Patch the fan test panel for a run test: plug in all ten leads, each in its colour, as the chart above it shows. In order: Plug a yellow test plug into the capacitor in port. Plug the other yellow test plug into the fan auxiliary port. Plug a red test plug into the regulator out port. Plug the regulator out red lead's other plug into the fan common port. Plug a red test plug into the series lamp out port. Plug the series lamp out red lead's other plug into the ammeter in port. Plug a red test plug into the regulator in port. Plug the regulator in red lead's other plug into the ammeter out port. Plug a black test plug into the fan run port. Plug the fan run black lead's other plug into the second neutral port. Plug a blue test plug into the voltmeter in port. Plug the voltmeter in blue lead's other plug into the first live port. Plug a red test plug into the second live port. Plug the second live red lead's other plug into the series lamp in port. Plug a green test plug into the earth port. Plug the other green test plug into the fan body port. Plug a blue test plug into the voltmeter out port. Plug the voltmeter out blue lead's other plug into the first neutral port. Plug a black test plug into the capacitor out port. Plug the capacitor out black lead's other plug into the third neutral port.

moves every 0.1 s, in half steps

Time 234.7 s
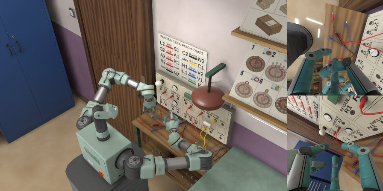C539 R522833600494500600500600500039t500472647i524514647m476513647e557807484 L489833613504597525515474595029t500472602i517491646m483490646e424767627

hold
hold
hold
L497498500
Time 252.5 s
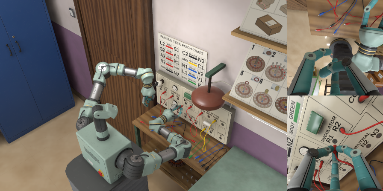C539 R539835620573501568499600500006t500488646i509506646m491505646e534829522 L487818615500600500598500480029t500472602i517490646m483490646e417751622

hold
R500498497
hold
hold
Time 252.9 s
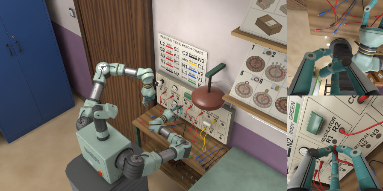C539 R539835620573501568499600500006t500488646i509506646m491505646e535829521 L487818615500600500598500480029t500472602i517490646m483490646e417751622

hold
hold
hold
hold
hold
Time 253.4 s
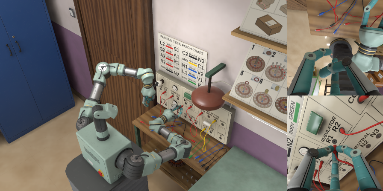C539 R539836620573501568499600500006t500488646i509506646m491505646e535829522 L487818615500600500598500479029t500472602i517490646m483490646e417751622

R504496502
R509496508
R517496514502500499500
R524496519
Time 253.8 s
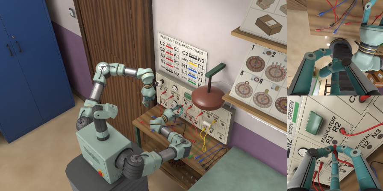C539 R541835621574500568500600500006t500488646i509506646m491505646e535828522 L487818615500600500598500480029t500472602i517490646m483490646e417751622

R524496519
R524496519t499515491i482489487
R521496519
R520496517
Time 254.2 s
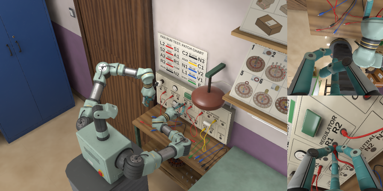C539 R544835625573500568500600500006t500488646i509506646m491505646e534826523 L487818615500600500598500480029t500472602i517490646m483490646e417751622

R521496516
R523496515t499517490i479487485m523487484
R519498513t499519489i477486483m525485481
R519498510t499521487i474485480m527484478 L502498499
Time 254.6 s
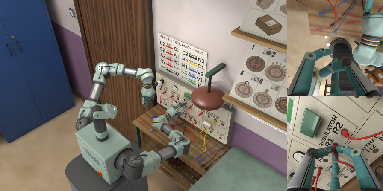C539 R545835626573500568500600500005t500489645i510505645m491505646e534825524 L486818615500600500598500480029t500472602i517490646m483490646e417751622

R516498510500500500500t499521487m527484479
hold
hold
hold
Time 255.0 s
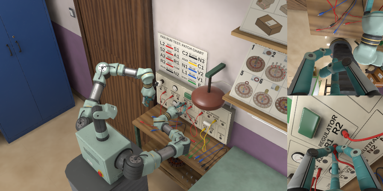C539 R546835627573500568500600500005t500489645i509505645m491505645e534824525 L487818615500600500598500480029t500472602i517490646m483490646e417751622

hold
hold
hold
hold
R506498501
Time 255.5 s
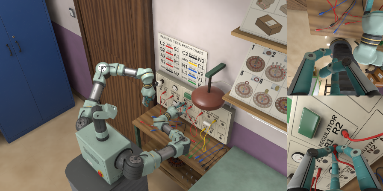C539 R546835627573500568500600500005t500489645i509505645m491505646e534824525 L487818615500600500598500479029t500472602i517490646m483490646e417751622

R502496496
R498498494
R496496493
hold
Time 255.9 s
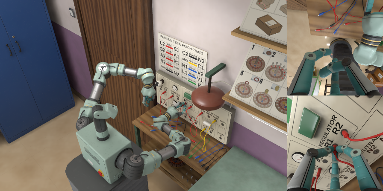C539 R546835627573500568500600500005t500489645i509505645m491505646e534825524 L487818615500600499598500480029t500472602i517490646m483490646e417751622

hold
Rt500516492i479488486m521488485
Rt500514492i481489487m520488486
Rt500515492
Rt500516491i479488485m521488485
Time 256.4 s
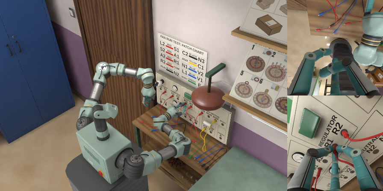C539 R546835626573500568500600500006t500488646i510505646m491505646e534825524 L487818615500600500598500479029t500472602i517490646m483490646e417750622

Rt500513493i483490489m518490489
Rt500505498i494496497m506496497
R499498496t500499500i501500500m499500500
Rt500498500i502501500m498501500
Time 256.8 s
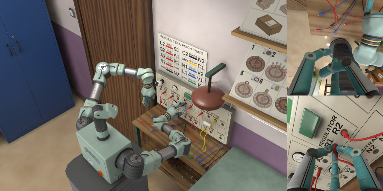C539 R546835626573500568500600500009t500486646i511506647m489506647e534825524 L487818615500600500598500479029t500472602i517490646m483490646e417750622

Rt500497499i502501499m498501499
Rt500496499i503502499m497502499
Rt500488500i510506500m488507500
Rt500489501i511507501m488507501
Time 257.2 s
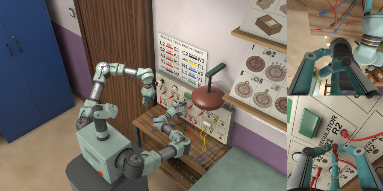C539 R546835626573500568500600500026t500478646i517510646m482510646e534825524 L487818615500600500598500480029t500472602i517490646m483490646e417750622

Rt500492501i509505501
hold
Ri502501500
Rt500499500
hold
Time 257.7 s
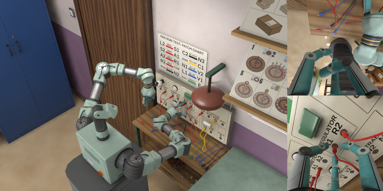C539 R546836626573500568500600500039t500472647i524514647m476514647e534825524 L487818615500600500598500480029t500472602i517490646m483490646e417751622

R499496498
R500496500
hold
R500496497
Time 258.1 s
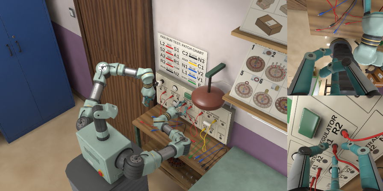C539 R546835627573500568500600500039t500472647i524514647m476514647e534825524 L487818615500600500598500480029t500472602i517490646m483490646e417751622

R496496493e501494502
R489496486
R474492472 L500500497
R457490458 L503506497
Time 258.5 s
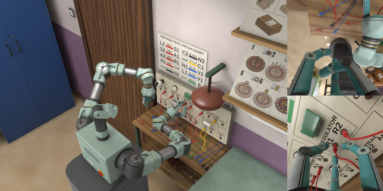C539 R544835625573500568500600500039t500472647i524514647m476514647e535825524 L487818615500600500598500480029t500472602i517490646m483490646e417751622

R441486435502494499500 L515526496499504496500
R427482415502488499500 L529550497499510493500
R425484394505470496500e550512419 L550584498495516488500e540558516
R430490378507452496500e576484388 L564616499496522485500
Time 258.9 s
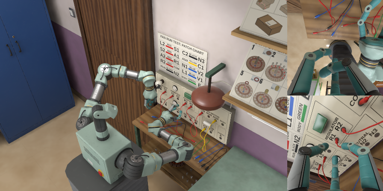C539 R533833613568499574501600501039t500472647i524514647m476514647e537829518 L491826615503600498597496475029t500472602i517490646m483490646e419754623

R441498367512432495500 L572640500493524482500
R451508359512418495500 L571654501492526481500
R456514360513412497500 L562656503492526481500
R457516364512410495500 L554658505493528479500
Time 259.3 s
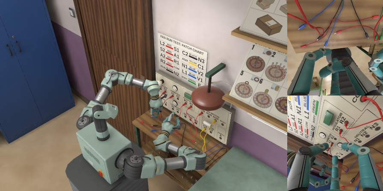C539 R526834594534492594501600508039t500472647i524514647m476514647e552822495 L502849616511599493592487463029t500472602i517490646m483490646e427769627

R459516375512414495500e547430328 L546656509493526479500
R462516389509422495500e530440351 L542652510493526479500
R471516415505440496500 L533630509493522482500
R480514441502460496500 L525602508496516485500
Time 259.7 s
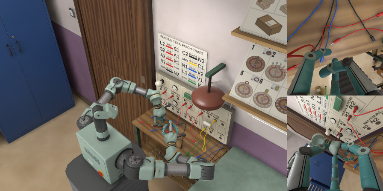C539 R520836578498486599499599514039t500472647i524514647m476514647e558813471 L509871617519597488585477452029t500472602i517490646m483490646e431787629

L514564504498510491500
R493504485500488497500 L505534503
hold
hold
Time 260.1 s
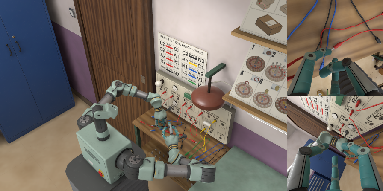C539 R519837576491486599499599514039t500472647i524514647m476514647e558811466 L510877617521597486583475450029t500472602i517490646m483490646e432793629

hold
hold
hold
hold
R497496500
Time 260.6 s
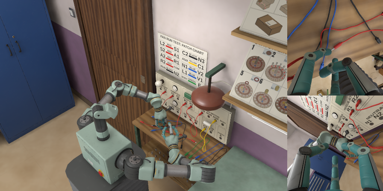C539 R519837576491486599499599514039t500472647i524514647m476514647e558811466 L511877617521597487583475450029t500472602i517490646m483490646e432794629

L496498501
hold
R496496501
hold
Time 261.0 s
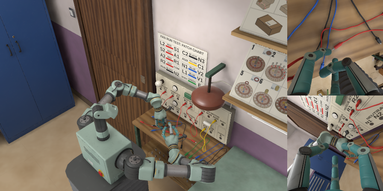C539 R519837576491486599499599514039t500472647i524514647m476514647e558811466 L510877618521597487583475450029t500472602i517490646m483490646e432794629

hold
hold
hold
L502504496
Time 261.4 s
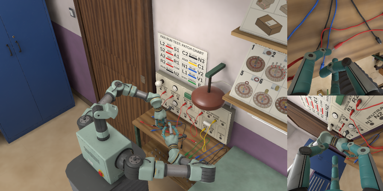C539 R519837576491486599499599514039t500472647i524514647m476514647e558811466 L510877618521597487583475450029t500472602i517490646m483490646e432794629

L508512494499498498500
L517526489500494497500
L523536484500492497500
L523540484
